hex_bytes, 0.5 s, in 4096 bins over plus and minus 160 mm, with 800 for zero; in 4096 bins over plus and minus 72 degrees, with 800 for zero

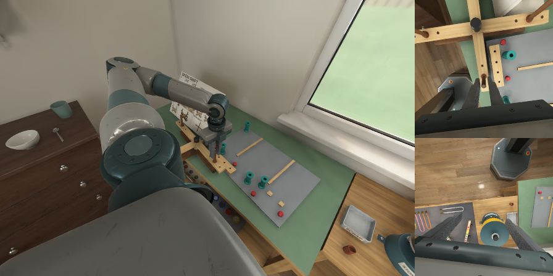R 628 298 -91, 0 100 0, -47 0 88, 128. L 34 556 445, 0 100 0, 81 0 58, 22. Base. Head 62 45. Camera 689, 0 71 70, 100 0 0

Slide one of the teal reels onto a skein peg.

8078027FC80080080000061F915590800800800A30800800800800800
